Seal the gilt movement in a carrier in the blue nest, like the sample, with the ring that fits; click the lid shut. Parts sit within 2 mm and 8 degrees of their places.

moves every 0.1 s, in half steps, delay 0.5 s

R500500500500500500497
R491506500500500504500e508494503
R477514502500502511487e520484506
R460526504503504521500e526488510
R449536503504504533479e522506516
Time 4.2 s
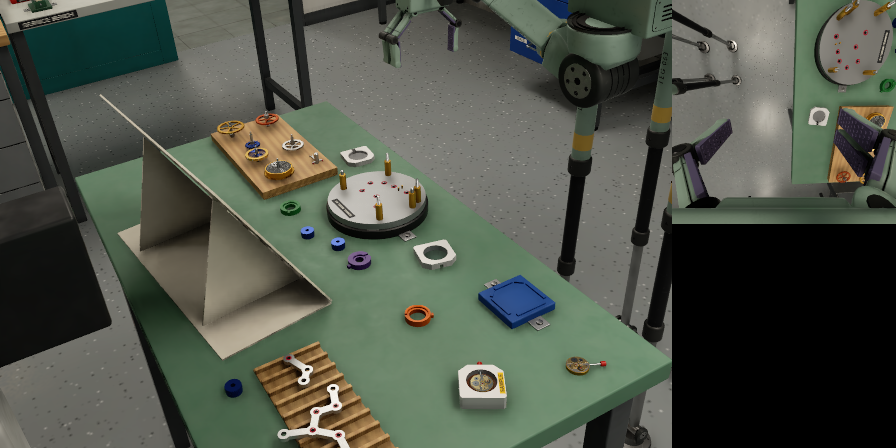C534 R531629577498600494411495454120e565614651

R440548502503506542500
R435556502503508547477
R432566504502508534500
R427576504499506518490
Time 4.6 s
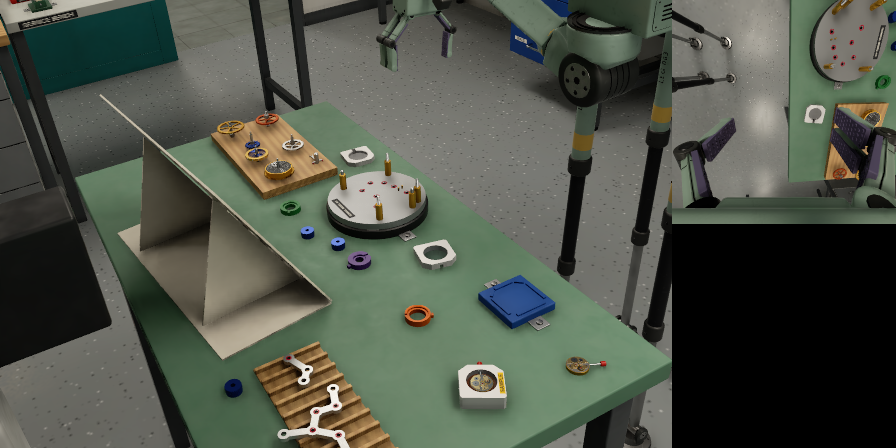C534 R526632577490599495411489455107e569612652

R432578504497506493500
R443576503500506470500e449522474
R454568500500506456500e439512461
R462568499501504454500e438516458
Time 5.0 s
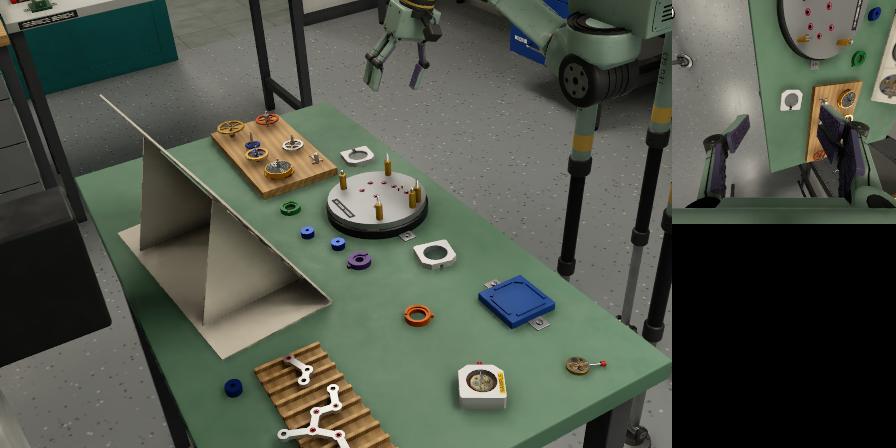C534 R513643577463593498416466459079e571618656

R474560501501502462500
R485552500500502476500e471512478
R494538501501502487500e491492489
R500520500e503482497
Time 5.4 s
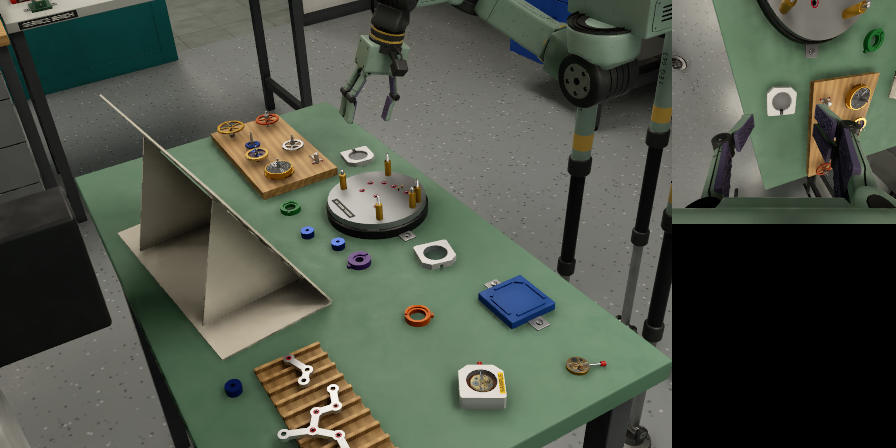C534 R501659578480598499409481463076e561623651

R500510500e504488500
hold
hold
R499502498
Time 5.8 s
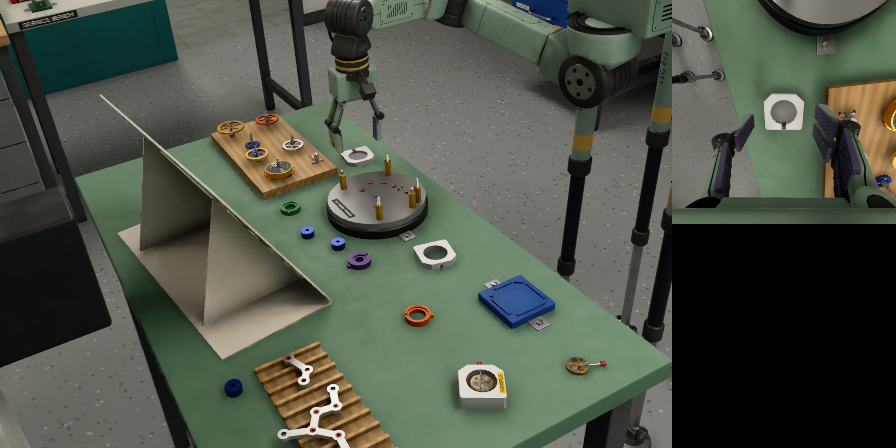C534 R497670578500600500407500464076e554625646

R500512500
R500522500
R500522500
R500514500
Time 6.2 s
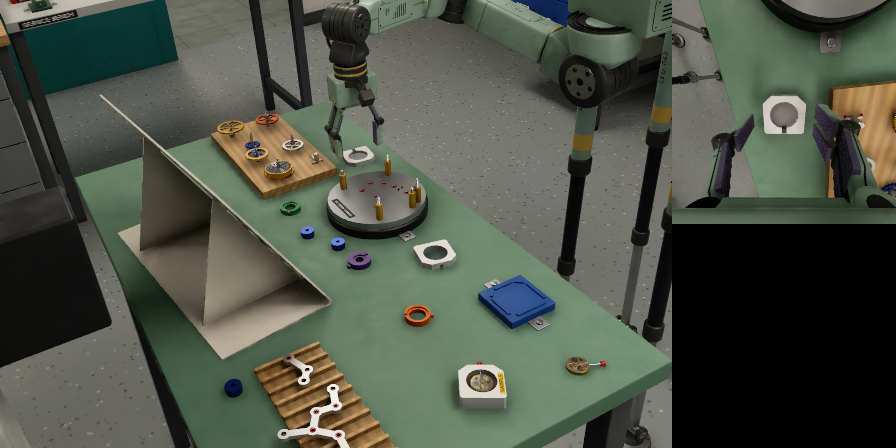C534 R497671578500600500407500464076e555624646

hold
hold
R500500500500500500477
hold
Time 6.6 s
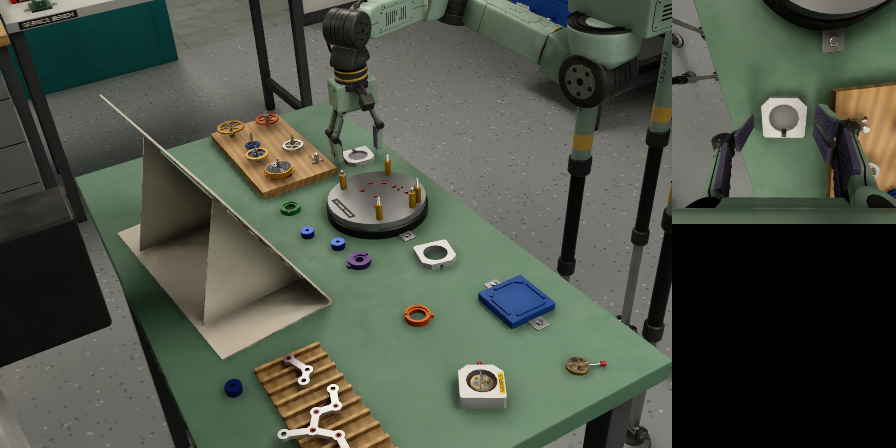C534 R497675578500600500407500464076e554626646

hold
hold
hold
hold
hold
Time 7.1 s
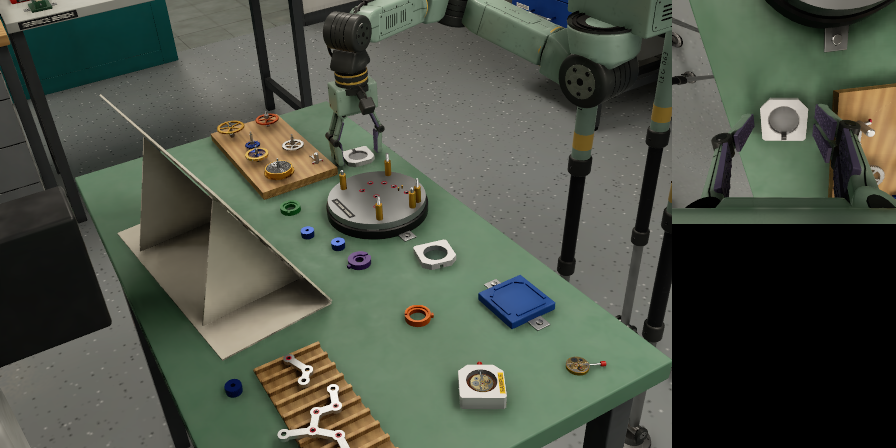C534 R497675578500600500407500464074e554626646

R500500500500500500493
hold
hold
hold
